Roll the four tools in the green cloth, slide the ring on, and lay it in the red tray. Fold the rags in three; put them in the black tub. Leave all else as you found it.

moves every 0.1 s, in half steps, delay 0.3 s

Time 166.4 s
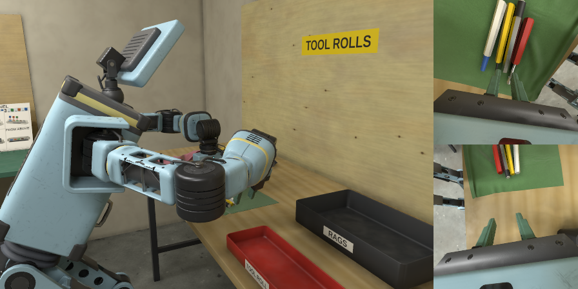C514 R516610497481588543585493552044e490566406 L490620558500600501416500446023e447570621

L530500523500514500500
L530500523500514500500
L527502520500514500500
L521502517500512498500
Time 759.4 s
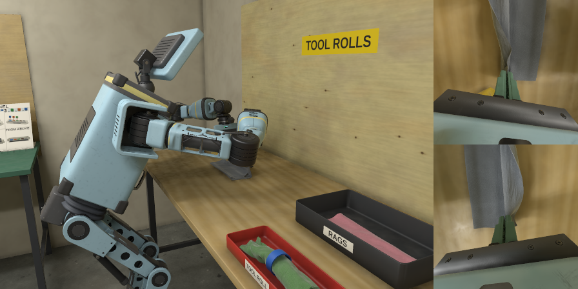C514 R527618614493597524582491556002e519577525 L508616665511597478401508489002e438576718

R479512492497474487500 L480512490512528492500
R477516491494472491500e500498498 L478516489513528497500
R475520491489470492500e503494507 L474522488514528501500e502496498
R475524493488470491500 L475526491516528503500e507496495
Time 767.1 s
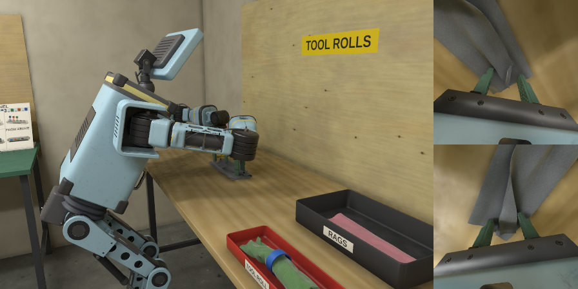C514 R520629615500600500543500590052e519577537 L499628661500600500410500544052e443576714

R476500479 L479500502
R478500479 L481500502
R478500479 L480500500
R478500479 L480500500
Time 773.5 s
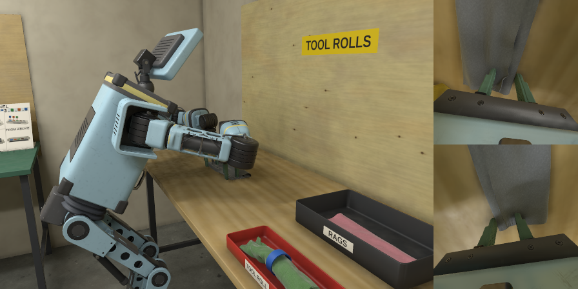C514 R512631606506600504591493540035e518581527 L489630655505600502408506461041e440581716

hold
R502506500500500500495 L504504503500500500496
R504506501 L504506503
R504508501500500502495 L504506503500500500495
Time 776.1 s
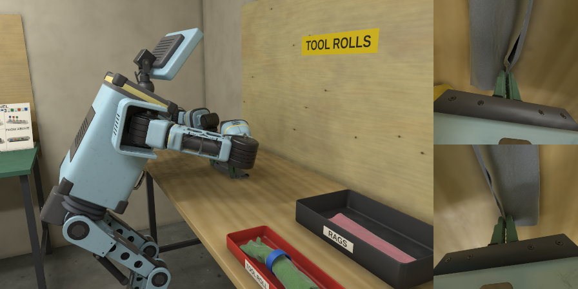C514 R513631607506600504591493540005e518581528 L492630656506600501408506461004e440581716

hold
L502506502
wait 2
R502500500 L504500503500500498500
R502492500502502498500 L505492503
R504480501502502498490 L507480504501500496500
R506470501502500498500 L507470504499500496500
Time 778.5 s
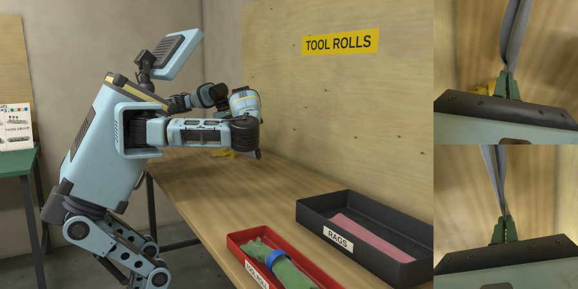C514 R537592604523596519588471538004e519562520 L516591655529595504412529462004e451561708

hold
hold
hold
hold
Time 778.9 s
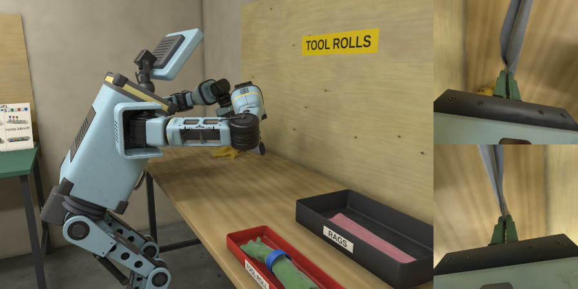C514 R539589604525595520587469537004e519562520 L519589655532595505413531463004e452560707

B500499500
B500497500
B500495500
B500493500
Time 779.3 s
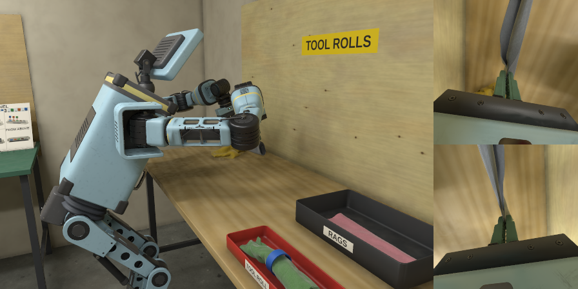C514 R539589604525595520587469537004e519562519 L519589655532595505413531463004e452560707

B500491500
B500489500
B500487499
B500484499
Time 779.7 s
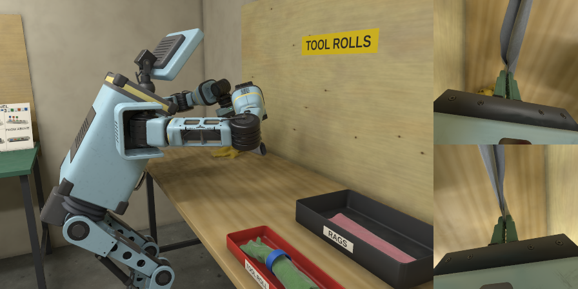C514 R540589602525595520587469537004e520562517 L520589652532595505413531463004e453560704

B500482500
B500481500
B501479499
B501477499
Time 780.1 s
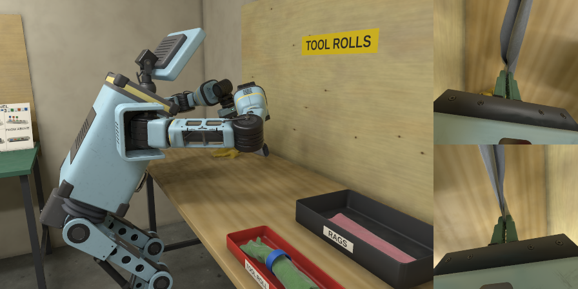C514 R542589595525595520588469537004e523562511 L522589646532595504413531463004e456560698

B500475500
B500474500
B500472499
B500470499
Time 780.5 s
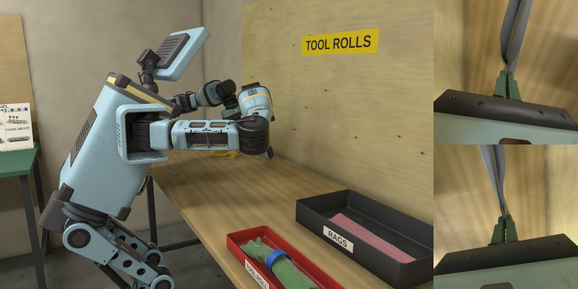C514 R546589587525595520588469537004e527562501 L526589638532595504413531463004e460560689

B500469499
B501468499
B501466499
B500465500
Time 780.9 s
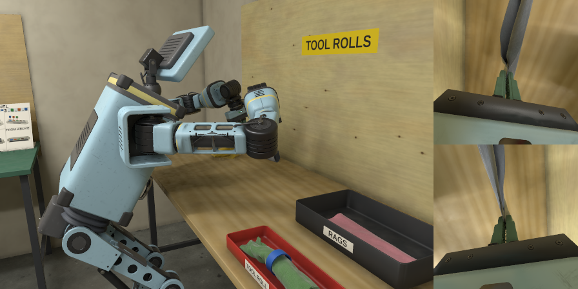C514 R551589575525595520588469537004e531562489 L531589626532595504412531463004e465560677

B500464499
B500463499
L500500500 B500462499
B501461499
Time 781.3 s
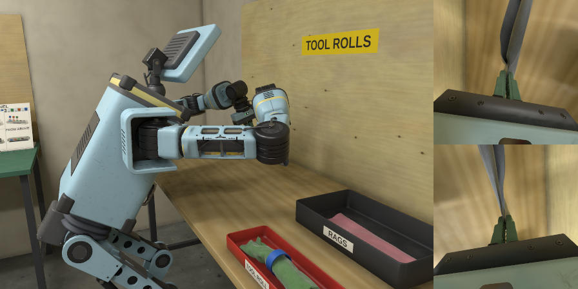C514 R557589561525595520588469537004e537562475 L537589612532595504412531463004e471560663

B501461499
B500460499
B500460499
R500500500 B500460499
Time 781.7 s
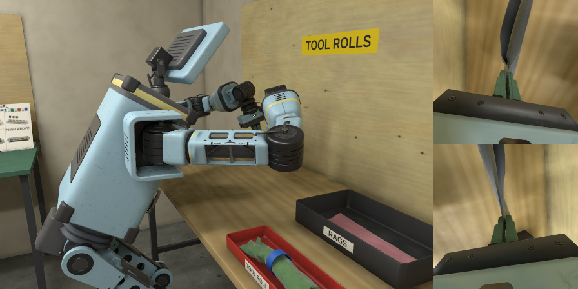C514 R563589546525595520588469536004e544562459 L544589596532595504412531464004e479560647

B501460499
B501459499
B501459499
B500460499
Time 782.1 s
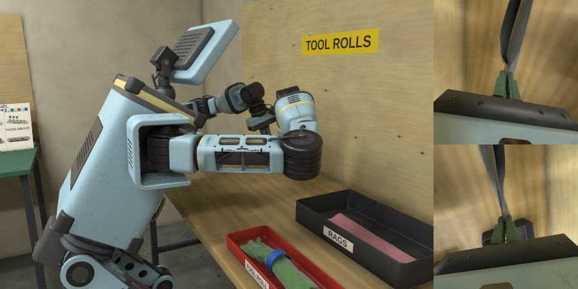C514 R570589529525595520588469536004e550562443 L550589580532595504412531464004e486560631

B500460499
B500460499
B500461500
B501462500
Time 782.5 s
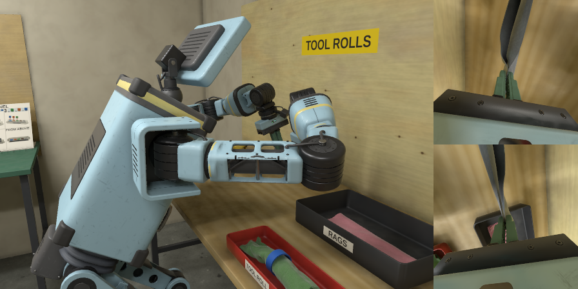C514 R578589510525595520588469536004e557562426 L558589561532595504412531464004e493560615

B501462499
B500463499
B500464499
B500465499
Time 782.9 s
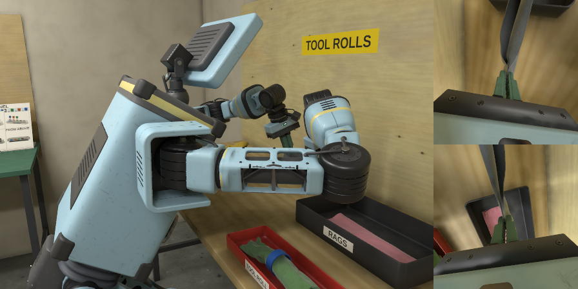C514 R583589497525595520588469536004e563562411 L564589547532595504412531464004e499560599

B500466499
B500467499
B501469499
B501471499
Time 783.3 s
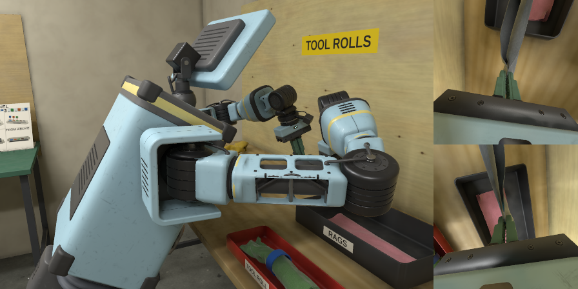C514 R589589481525595520588469535004e568562396 L570589533532595504412531465004e505560585

B500472500
B500473500
B500475499
B500477499
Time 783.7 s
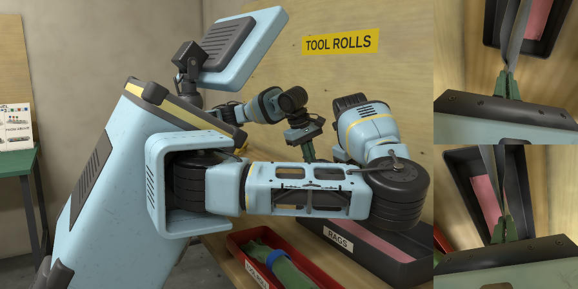C514 R595590469525595520588469535004e573562384 L576589520532595504412531465004e511560572

B500479500
B501481500
B501483499
B500485499
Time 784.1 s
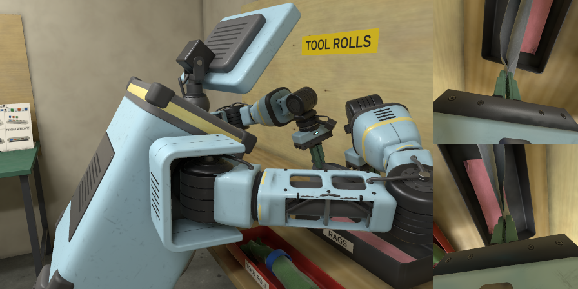C514 R599590459525595520588469535004e577562374 L580589510532595504412531465004e515560563

B500487500
B500489500
B500491500
B500493500
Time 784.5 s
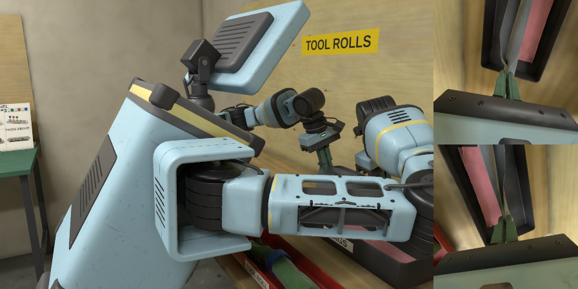C514 R601590452525595520588469535004e579562368 L583589503532595504412531465004e517560556

B500495500
B500497500
hold
hold
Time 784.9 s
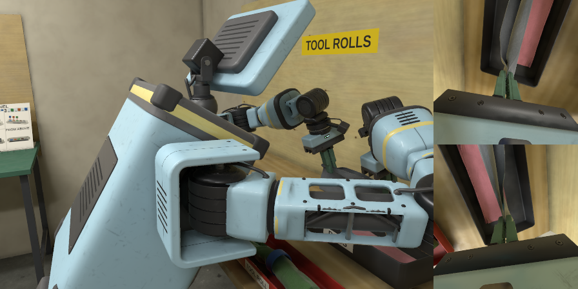C514 R603590448525595520588469535004e581562365 L584589500532595504412531465004e519560553

hold
hold
hold
hold
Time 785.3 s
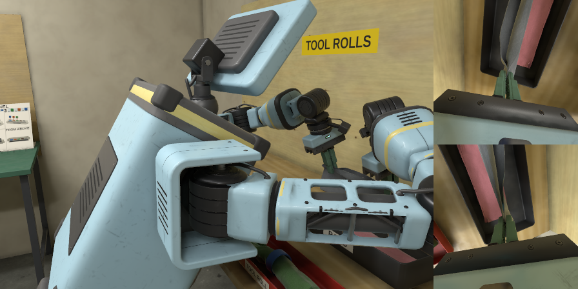C514 R603589448525595520588469535004e581562364 L584589499532595504412531465004e519560553

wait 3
R516506501500498502500 L515506499500498502500
R535514501 L529514500
R553524501497496504500 L547524498497498504500
R561530500497496504500 L556530495497496504500
R558534498497498504500 L552536494499496504500
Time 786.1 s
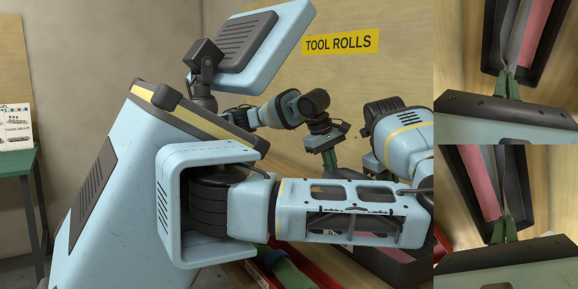C514 R605590448524595520588470536004e581563365 L586590499531595504412530464004e520560551

R546536495497498504500 L540536492499498504500
R526534493 L524532491499498504500
R512534492498500502500 L510532490499500504500
R504534491495502503500 L504534493499500504500
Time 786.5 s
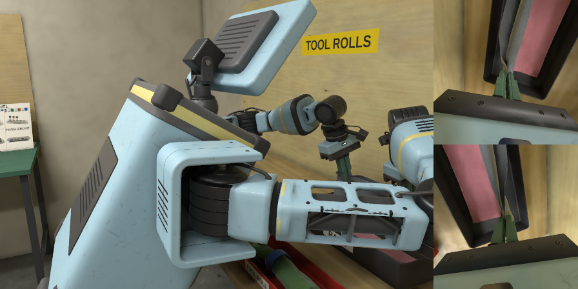C514 R617597448520596518589474538004e581566368 L597596498528596503412527462004e525563544

R499534494 L501536496501500504500
R493534494497500504500 L493536494501500506500
R488534491497500504500 L486532491
R480534490497500504500 L480532490499500504500
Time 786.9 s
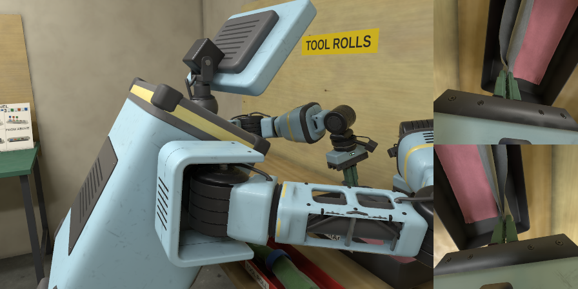C514 R619605446518597516589477539004e581569368 L599605496524597503411523461004e526567541

R475532491497500504500e497508487 L475534491499498506500
R473534490497500505500 L474532488499498506500e494510507
R474534488497500505500 L472532488499500506500
R474532486497500504500 L474532488
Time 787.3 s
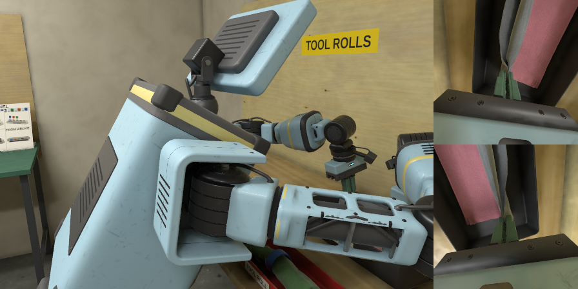C514 R615613444515598513590480539004e580572365 L595612494520598502410520461004e526571542

R476528489497500504500 L476532489499500504500
R475528491497500504500 L476526489499500504500
R478526489 L477524491499500504500
R480522490498500502500 L479520492499500504500
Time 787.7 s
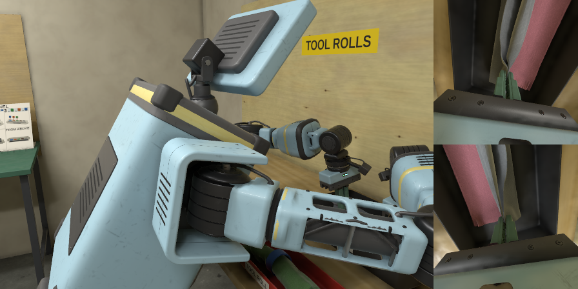C514 R611619442513598512590483540004e579575362 L590618492517598502410517461004e525574543

R481518492497500504500 L481518492
R485514495497500504500 L485516493499500504500
R489512496497500504500 L489512496
L495506497500500502500
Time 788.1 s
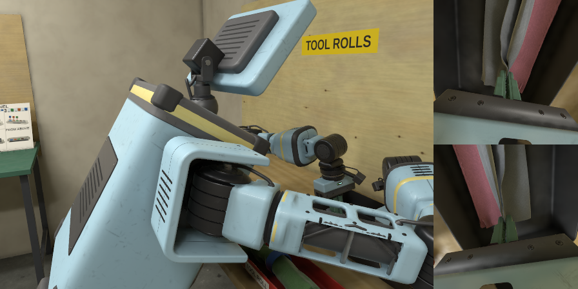C514 R606624440511599510591486540004e578577360 L585623490515599502409514461004e524577544

L498502500
R500500500
hold
R500500500500500500510 L500500500500500500510
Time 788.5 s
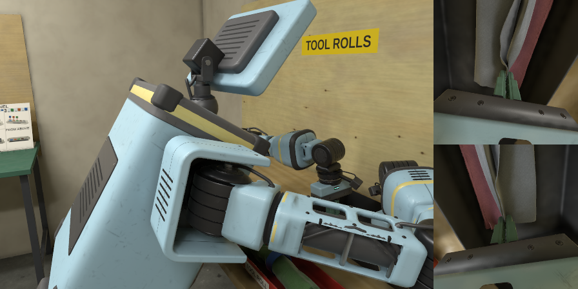C514 R604626439509599508591488540004e578578360 L583625489513599501409512461004e523578544

R498500500500500502505 L498498500500500502506
R496498497499500504508 L496498499497500504510
R495496497499500504500 L496496497497500504500
R495496497499500504511 L495496497499500504508
R493496496497500504500 L493496496499500506500
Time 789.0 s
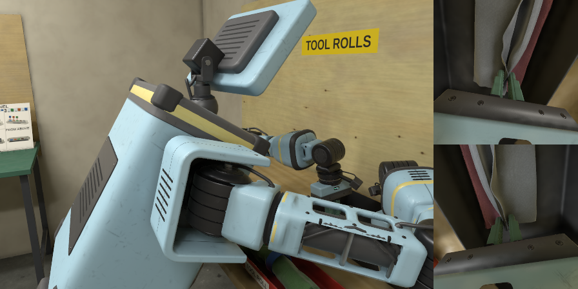C514 R603626439508599508591489540014e578578360 L583625489512599500409511460017e523578544

R493498496497500505518 L493498496497500505507
R492498498 L493498496497500504500
R495498497499500504500 L494498499499500504500
R498492498 L498492500
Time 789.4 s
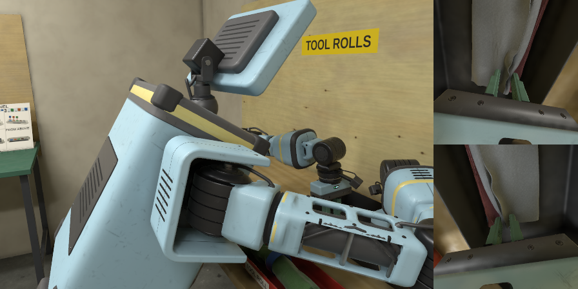C514 R602625438506600507591492540031e578577360 L582624489508600499409507460031e523578544

R502484500 L500484500
R502476502 L502476500
R502472502 L504472503
R504472501 L504472501
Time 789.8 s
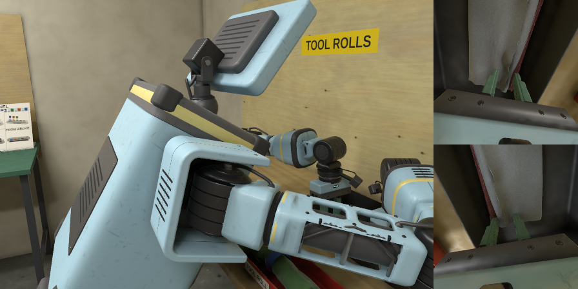C514 R601624438503600506591495540032e578577361 L581623488506600498408505460032e524577544

R504480501 L504480501
R502488502 L502488500
hold
hold
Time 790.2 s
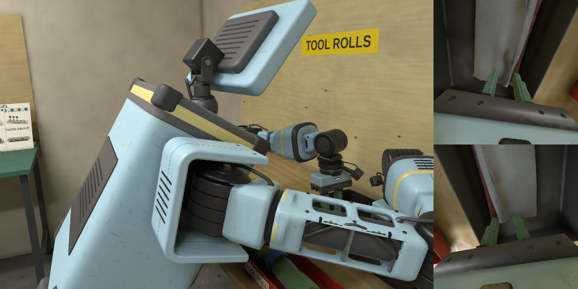C514 R602618438503600507591494540032e579574361 L582617488507600498408505460032e524575543

hold
R500504500498500502490 L500504502500500500491
R500510502498500502481 L499510506498500502481
R499514504500500502500 L498516512
R501518504500500502493 L497518514500500502494
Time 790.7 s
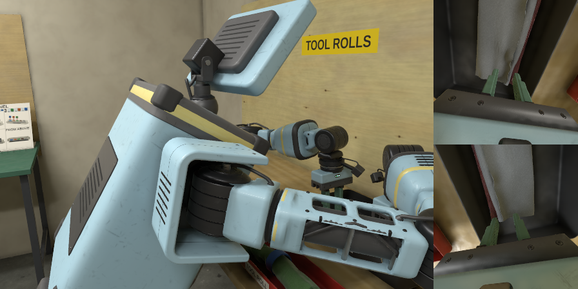C514 R602617438503600506591495540032e579574362 L582617489506600498408505460031e524574543

R501520504 L496518511
R499520504500500500495 L496520509500500502495
R498518502e500502500 L497518504
R496516499e499500496 L496516499
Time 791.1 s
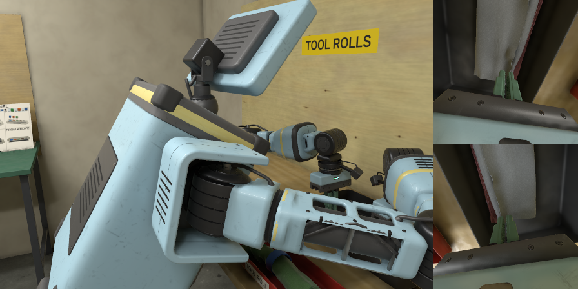C514 R602621439502600505592496540003e579576363 L581620491505600498408504460004e523576545

R496514497 L495514497
R495514497 L495514497
R493512496 L493512496
R491510496 L491510496
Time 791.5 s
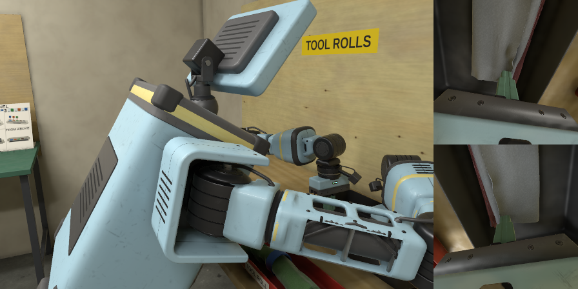C514 R602624439502600505591496540000e579577362 L580624491504600497408503460000e522579546

R491506496 L491506496
R493504496 L492504498
L496504499
hold
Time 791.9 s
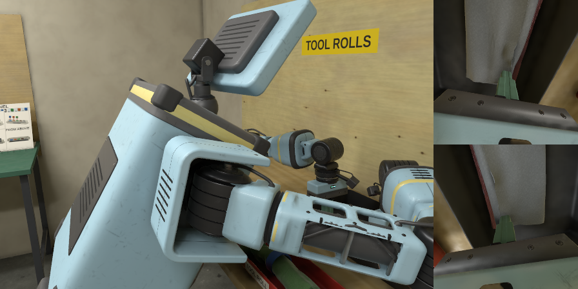C514 R600627439502600505592496540000e578578361 L579626491505600497408503460000e522580546

hold
hold
R500492500 L500492500
R500482500 L502482500e502484502
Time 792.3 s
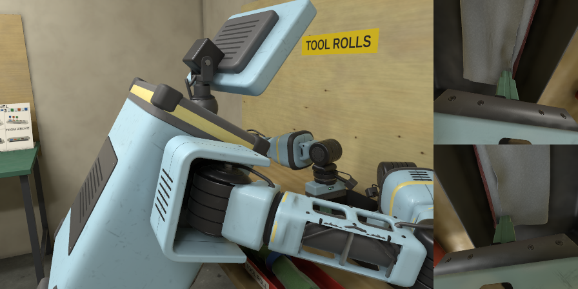C514 R599627438502600505592496540000e578578361 L578627490504600497408503460000e521580546

R500472502 L502472500
R502466502500500500510 L502466502500500500510
R501458504500500500507 L499458506500500500507
R499450506500500500504 L500448510500500498507
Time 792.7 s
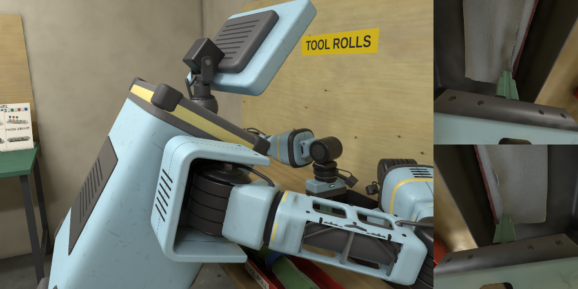C514 R599624438502600505592496540000e579576361 L578623490505600497408503460000e522578546

R498440510502500500500 L497440514
R500434512502500498505 L496434518498500498505
R499436514502500498500 L496436520499500496500
R497440514504500499505 L496442520499500496505
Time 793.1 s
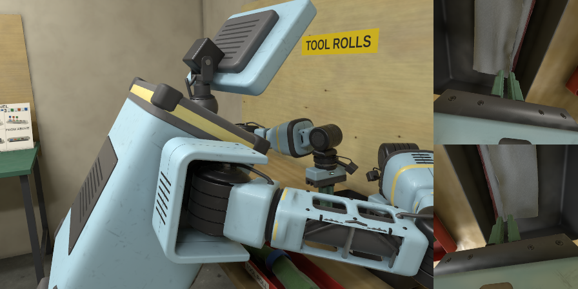C514 R599613440502600506592496540010e580572363 L578612492505600497408504460010e522573548

R498454512 L496454518
R498470508502500498500e503482507 L498468510498500498500
R499486504e502486500 L499486506500500498500e494486507
R500496500
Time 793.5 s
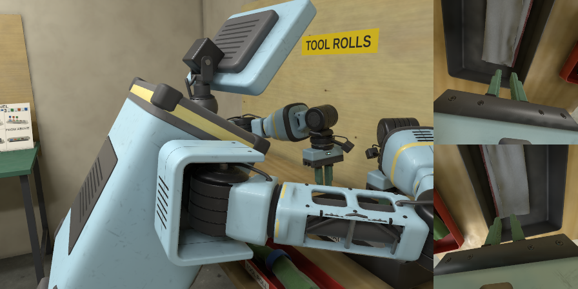C514 R599600443503600509591494540020e581567365 L577600496508600496408506460020e520567551

hold
hold
hold
hold
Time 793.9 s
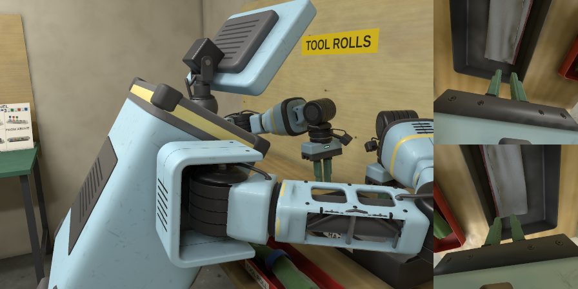C514 R599599443503600509591493540020e581565365 L577598497509600497408507460020e520565552

B500502500
B500505500
B500507500
B500508501
B500510501
B500512501
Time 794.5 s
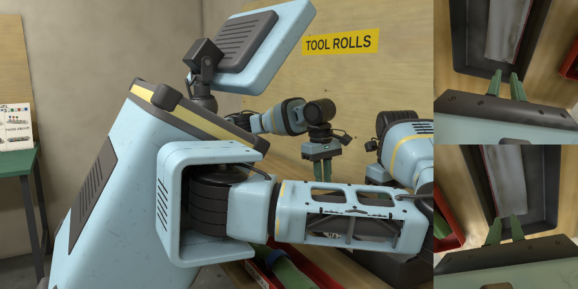C514 R598599444503600509591493540020e580565367 L576598498509600497408507460020e519565553

B500514501
B499515501
B499517501
B500519501
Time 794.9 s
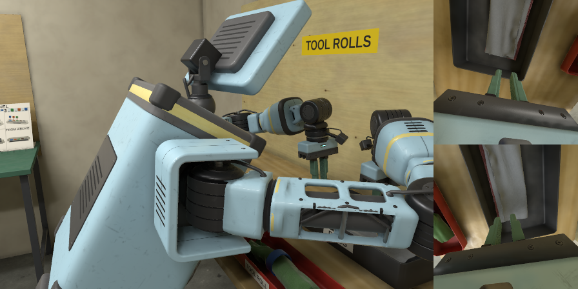C514 R596599450503600509591493540020e579565372 L574598504509600497409507460020e517565558

B500521501
B500522501
B500523501
B499525501
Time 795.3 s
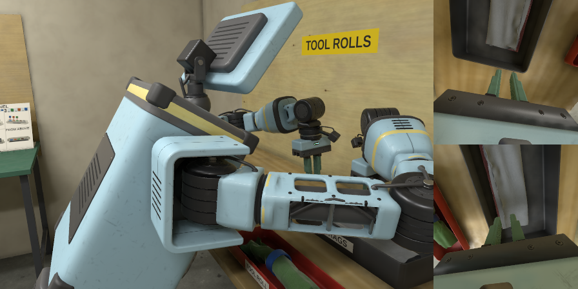C514 R593599458503600509591493541020e576565380 L571598511509600497409507460020e514565566

B499526502
B499528502
B500529502
L500500500 B500530501
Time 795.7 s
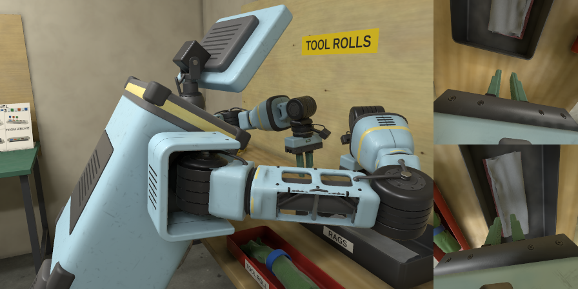C514 R590599466503600509591493541020e572565390 L567598520509600497409507459020e509565576

B500532502
B499533502
B499534502
B499535502
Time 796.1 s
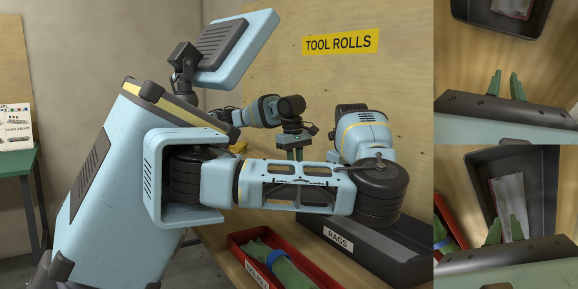C514 R584599481503600509591493541020e567565403 L561598534509600497409507459020e503565588

B500536502
B500537502
B499538502
B499538502
